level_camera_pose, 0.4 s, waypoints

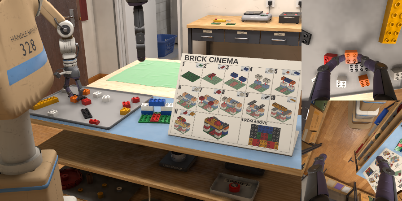R -33 184 826, 0 100 0, -6 0 100, 126, tips 0 -74 146, 0 74 147. L -372 564 1573, 0 100 0, -79 0 61, 26, tips 0 20 146, 0 -22 146. Base. Camera 594, -2 36 93, 100 5 0
R492546456500600500494500600126t500500500i500500500 L407641643500600500421500561026t500500500i500500500 B500500500

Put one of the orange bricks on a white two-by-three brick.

L418631637500600500432500573010t500470484i500543474
